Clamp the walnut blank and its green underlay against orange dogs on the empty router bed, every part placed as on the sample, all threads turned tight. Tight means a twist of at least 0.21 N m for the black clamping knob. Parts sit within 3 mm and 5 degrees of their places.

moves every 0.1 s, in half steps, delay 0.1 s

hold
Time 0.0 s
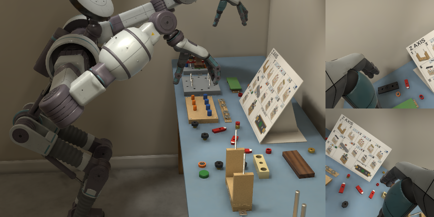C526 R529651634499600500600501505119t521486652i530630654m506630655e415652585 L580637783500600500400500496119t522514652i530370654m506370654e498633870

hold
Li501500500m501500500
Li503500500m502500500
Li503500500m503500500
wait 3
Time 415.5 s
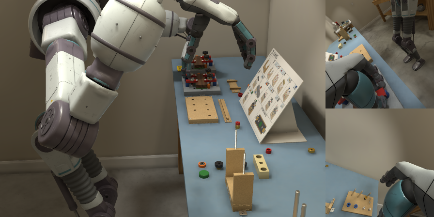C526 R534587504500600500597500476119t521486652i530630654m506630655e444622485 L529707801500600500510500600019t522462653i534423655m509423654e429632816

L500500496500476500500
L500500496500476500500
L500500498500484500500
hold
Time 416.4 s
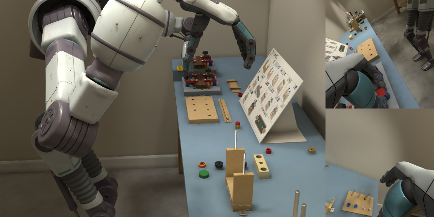C526 R534587504500600500597500476119t521486652i530630654m506630655e444622485 L529707800500600500494500600019t522462653i534423655m509423654e425630817

Lt500501500i500499500m500499500
hold
Lt500501500i500499500m500499500
Lt500501500i500499500m500499500
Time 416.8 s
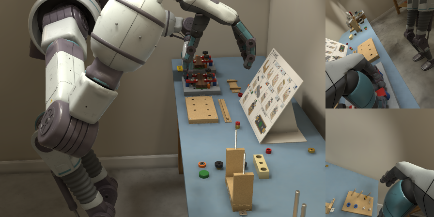C526 R534587504500600500597500476119t521486652i530630654m506630655e444622485 L529707800500600500495500600021t522463654i534422655m509422655e425630817

Lt500503500i500497500m500497500
Lt500506500i500493500m500493500
Lt500508500i500491500m500492500
hold
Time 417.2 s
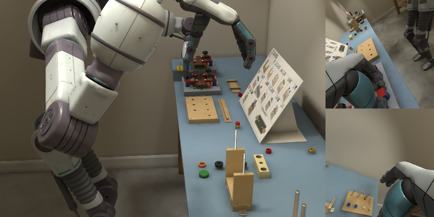C526 R534587504500600500597500476119t521486652i530630654m506630655e444622485 L529707800500600500495500600031t521468654i534417655m509416655e425630817

Lt500503500
hold
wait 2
L500496500
L500482498
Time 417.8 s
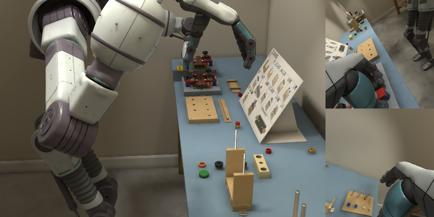C526 R534587504500600500597500476119t521486652i530630654m506630655e444622485 L529707800500600500495500600040t521472654i534412655m509412655e425629817

L501466494
L502462478
L504468458500498500500
L505478430
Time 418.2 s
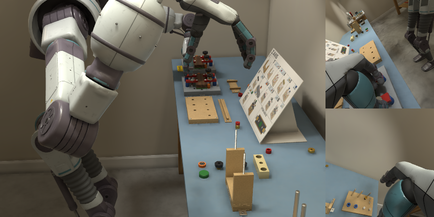C526 R534587504500600500597500476119t521486652i530630654m506630655e444622485 L530700795500600500494499600040t521472654i534412655m509412655e424626818

L509486408498496500500e500500500
L510494394498496498500
L511498389500496498500
L509498386500496500500
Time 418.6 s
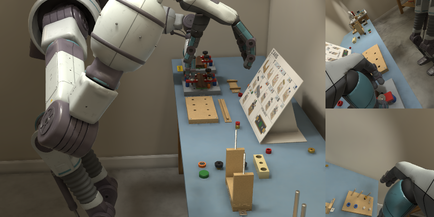C526 R534587504500600500597500476119t521486652i530630654m506630655e444622485 L531698775500600501492499600040t521472654i534412655m509412655e425628818

L509496386498496500500
L509496386
L511496387498496500500
L511496387
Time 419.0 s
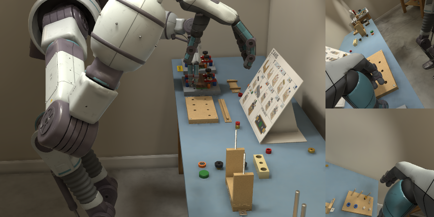C526 R534587504500600500597500476119t521486652i530630654m506630655e444622485 L533698752499600501489499599040t521472654i534412655m509412655e430637814

L511496387498496498500
L509498386498496498500
L509498386498496500500
L509500386498496500500
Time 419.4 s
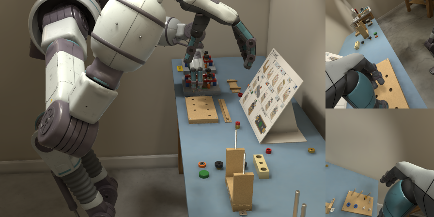C526 R534587504500600500597500476119t521486652i530630654m506630655e444622485 L535697728500600501486499599040t521472654i534412655m509412655e438648807

L509500386
L509500386500496498500
L511500387
L509502388498496500500
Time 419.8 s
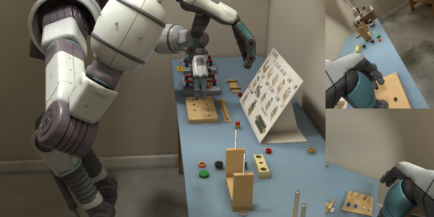C526 R534587504500600500597500476119t521486652i530630654m506630655e444622485 L538697705500600501484499599040t521472654i534412655m509412655e449660797

L509502388498496500500
L509502386
L509502386498496498500
L509504388
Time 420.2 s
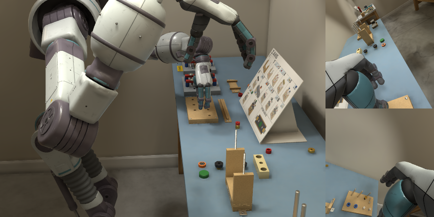C526 R534587504500600500597500476119t521486652i530630654m506630655e444622485 L540698681500600500481500598040t521472654i534412655m509412655e460671783

L509506388500496500500
L509506386500496500500
L509504386
L509506388498496498500e541538410
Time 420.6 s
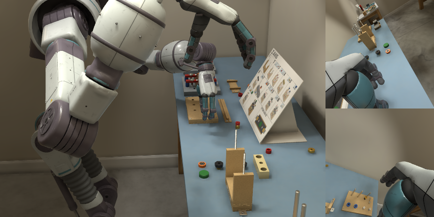C526 R534587504500600500597500476119t521486652i530630654m506630655e444622485 L542699658499600500479499598040t521472654i534412655m509412655e472679766

L509506388e537534407
L507508388500496500500
L509506386500496498500
L509510388
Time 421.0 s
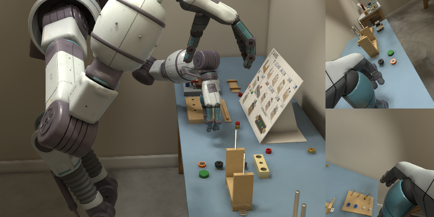C526 R534587504500600500597500476119t521486652i530630654m506630655e444622485 L544701635499600501476499597040t521472654i534412655m509412655e480684747

L509510388498496498500
L509510388
L507514388498496500500
L508514394
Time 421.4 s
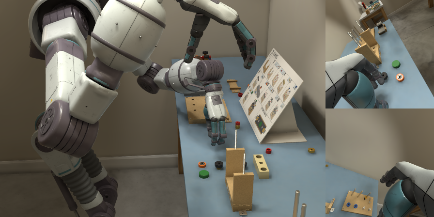C526 R534587504500600500597500476119t521486652i530630654m506630655e444622485 L546703612499600500473499596040t521472654i534412655m509412655e487687727

L507514404498496498500
L505514426
L503514450
L502508476
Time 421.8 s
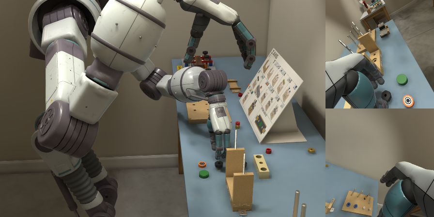C526 R534587504500600500597500476119t521486652i530630654m506630655e444622485 L547706596500600500472500596040t521472654i534412655m509412655e490687714

L501504494
hold
L500500502500500500500
L500500500
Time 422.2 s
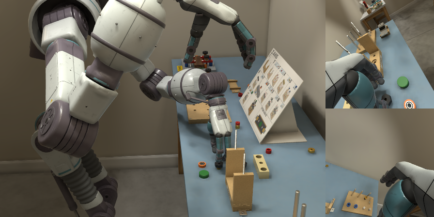C526 R534587504500600500597500476119t521486652i530630654m506630655e444622485 L547706595500600500472500596040t521472654i534412655m509412655e489687713

L500502500
L504514504
L505528509
L503540508
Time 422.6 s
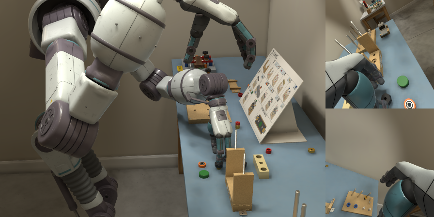C526 R534587504500600500597500476119t521486652i530630654m506630655e444622485 L548709595500600500472500596040t521472654i534412655m509412655e489688714

L502542504
L500534500
L500522500
L500512500
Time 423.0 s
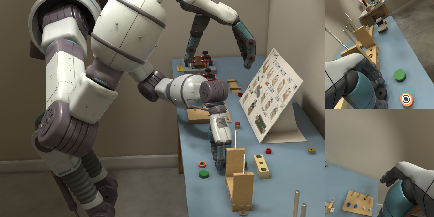C526 R534587504500600500597500476119t521486652i530630654m506630655e444622485 L548716596500600500472500596040t521472654i534412655m509412655e486689715

L500508500
hold
hold
hold
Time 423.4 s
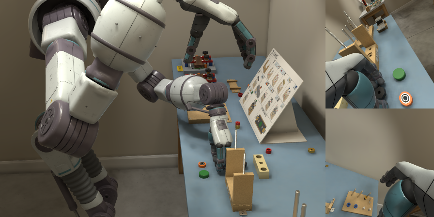C526 R534587504500600500597500476119t521486652i530630654m506630655e444622485 L548717596500600500472500596040t521472654i534412655m509412655e486689715

Lt500494500i500504500m500504500
Lt500493500i500506500m500505500
Lt500493500m500505500
Lt500495500i500506500m500505500
Lt500495500i500506500m500505500
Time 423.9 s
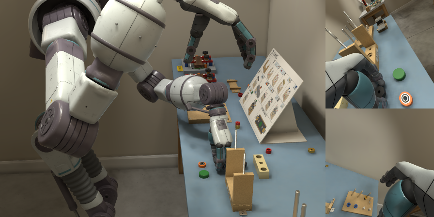C526 R534587504500600500597500476119t521486652i530630654m506630655e444622485 L548717596500600500472500596027t521465654i534418655m509418655e486689715

Lt500500499i500506500m500500499
Lt500495498i499501499m500502499
Lt501491498i499502499m500503499
Lt501490498m500504499
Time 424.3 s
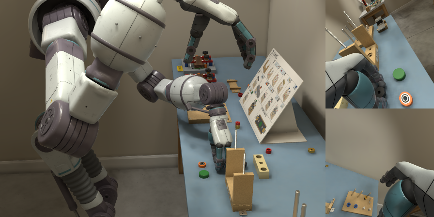C526 R534587504500600500597500476119t521486652i530630654m506630655e444622485 L548717596500600500472500596025t521465653i534420655m509419655e486689715

hold
Li499504499
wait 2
L500484504
L499468512500498500500m499505498
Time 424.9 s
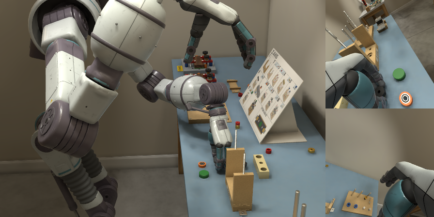C526 R534587504500600500597500476119t521486652i530630654m506630655e444622485 L548717596500600500472500596025t522464653i534420655m509419655e486689715

L499460532500494500500t500491498
L497466554500490500500
L494476580500488500500i499505499
L493482594500484500500t500490497
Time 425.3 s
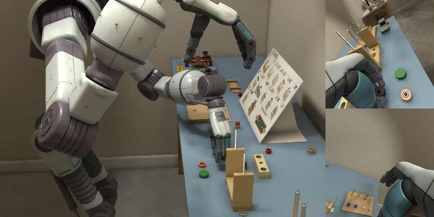C526 R534587504500600500597500476119t521486652i530630654m506630655e444622485 L548709604500600500467500594024t522464653i534420655m509419654e484689723

L494486606500482500500t500489497i500506498m500505498e458508578
L493484610502482502500e456504580
L493484614502482502500
L493482612502482500500i499505499
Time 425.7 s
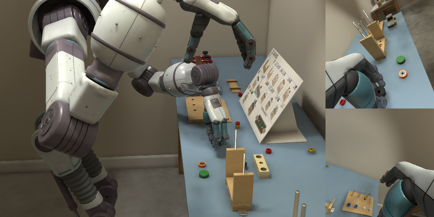C526 R534587504500600500597500476119t521486652i530630654m506630655e444622485 L546706626500600500456500590024t521463653i534421654m509419654e475690740

L491486612502482500500
L493486612500482500500
L493486614500482502500
L493488614502482502500
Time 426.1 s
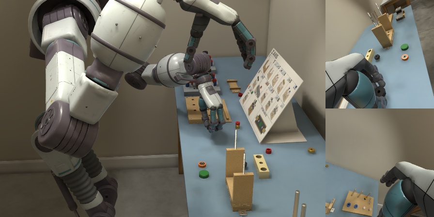C526 R534587504500600501597500476119t521486652i530630654m506630655e444622485 L544703649501600499444501583024t521463653i534420655m509419654e465687758

L493488614502482500500
L493488612502482500500
L491488614500482500500
L491490614500482500500e437466574
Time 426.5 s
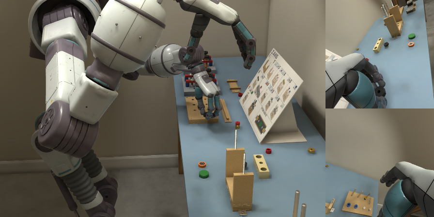C526 R534587504500600501597500476119t521486652i530630654m506630655e444622485 L542700672500600500434500575024t521463653i534420655m509419654e453680775

L491492614502480502500e435462570
L493492612502480502500e437456568
L495488612502482500500e437446570
L491496614502482500500e433444568
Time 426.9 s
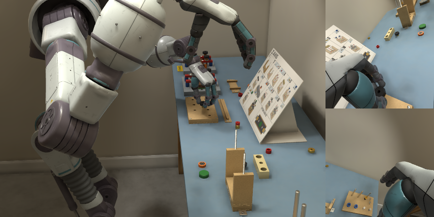C526 R534587504500600500597500476119t521486652i530630654m506630655e444622485 L541697696500600500424500566024t521463653i534420655m509419654e439671790

L491494614500482500500e434440564
L491494614500482500500
L493494616502482500500
L493496616502480500500
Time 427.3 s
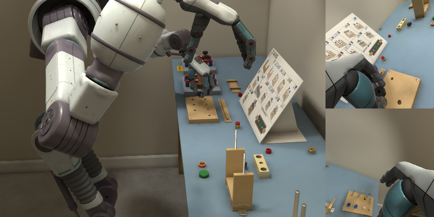C526 R534587504500600501597500476119t521486652i530630654m506630655e444622485 L539696719500600499417501555024t521463653i534420655m509419654e425658802

L493498614502480500500e438436542
L491498614502482500500e438442534
L491498614500482500500e441448526
L491500614500482500500e444456519
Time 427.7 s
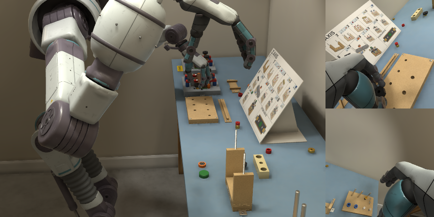C526 R534587504500600501597500476119t521486652i530630654m506630655e444622485 L537695743500600500410500544024t521463653i534420655m509419654e412645810

L491500614502482500500e447468509
L491500614502482500500
L492504608502482500500
L493508598502482502500
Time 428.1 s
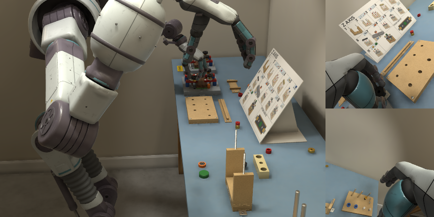C526 R534587504500600500597500476119t521486652i530630654m506630655e444622485 L535695766501600499405501532024t521463653i534420655m509419654e401640811

L495508576502486502500
L497508552502492500500
L498508526502496500500
hold
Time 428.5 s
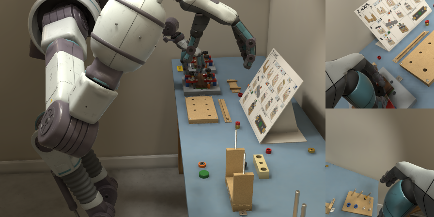C526 R534587504500600500597500476119t521486652i530630654m506630655e444622485 L534697781500600499403500524024t521463653i534420655m509419654e397641810

hold
hold
hold
hold
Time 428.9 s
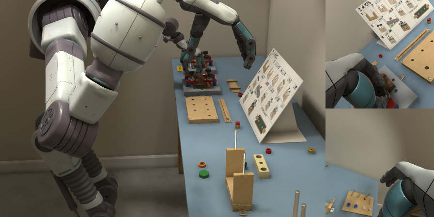C526 R534587504500600500597500476119t521486652i530630654m506630655e444622485 L534697781500600500403500523024t521463653i534420655m509419654e397641810

L498502500
L498504498
L498508498
L500510500
L500512500
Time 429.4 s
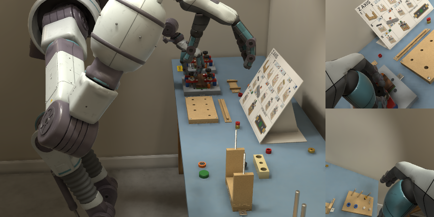C526 R534587504500600500597500476119t521486652i530630654m506630655e444622485 L534698781500600500403500523024t521463653i534420655m509419654e397641809

L500510500
L500506500
L500498500
hold
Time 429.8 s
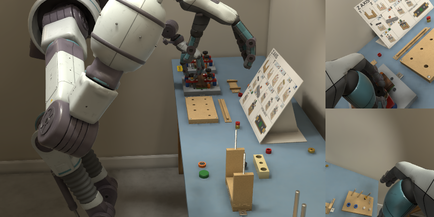C526 R534587504500600500597500476119t521486652i530630654m506630655e444622485 L534700781500600500403500523023t521463653i534421655m509419654e397642809

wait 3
Lt501490498i499505498
L500500500500504500500
L500500500500520500500
L498500500500540500500
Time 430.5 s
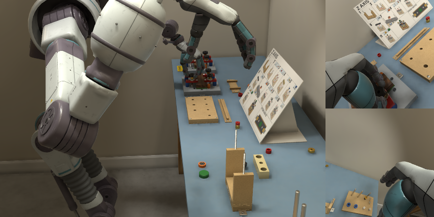C526 R534587504500600500597500476119t521486652i530630654m506630655e444622485 L534700781500600500404500529023t521463653i534421654m509419654e398640810

L498500502500560500500
L498502502498574502500e550456527
L498502502498582502500
L500500504498580502500
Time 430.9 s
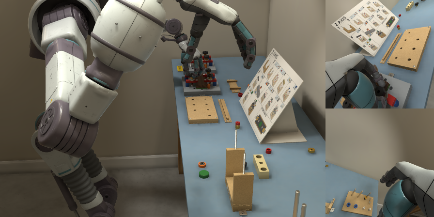C526 R534587504500600500597500476119t521486652i530630654m506630655e444622485 L534700781500600500429500570023t521463653i534420654m508419654e407632815

L500500502498554500500
L498500502
L498500502500504502500
hold
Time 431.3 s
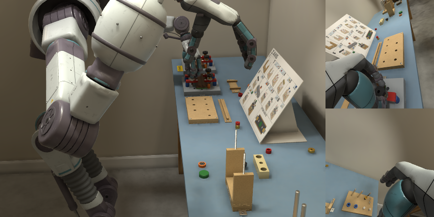C526 R534587504500600500597500476119t521486652i530630654m506630655e444622485 L534700782500600500448500585023t521463653i534420654m508418654e413630816

L498500500
L498500500500500500500t500493498i499505499m500505499
Lt500497500i500502500m500502500
Lt500501500i500499500m500499500
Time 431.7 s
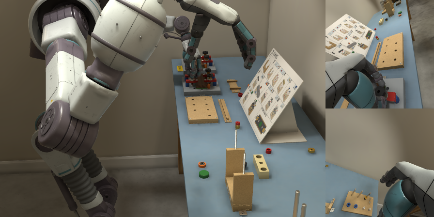C526 R535587504500600500597500476119t521486652i530630654m506630655e444622485 L534700782500600500448500585024t521463653i534420655m508418655e413630817

hold
Lt500501500i500499500
Lt500501500i500499500m500499500
Lt500503500i500497500m500498500
Lt500506500i500495500m500495500
